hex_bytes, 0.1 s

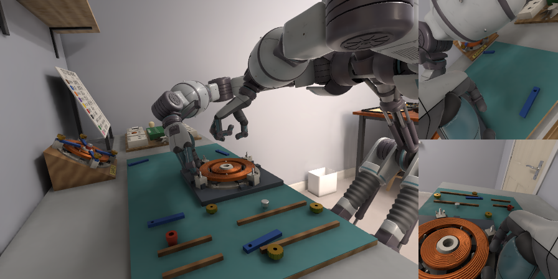R -60 270 672, 34 94 -6, -4 -5 -100, 17, tips 24 32 133, 25 85 135, 8 54 93. L 59 224 837, 3 100 -5, 100 -2 7, 21, tips 24 -29 133, 25 -87 135, 9 -54 93. Base. Camera 313, -2 25 97, 100 9 0

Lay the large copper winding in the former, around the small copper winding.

800800800800800800DA68008008008008008008008008008D47F47F47FF832686D22800800800800800800800800800800800800
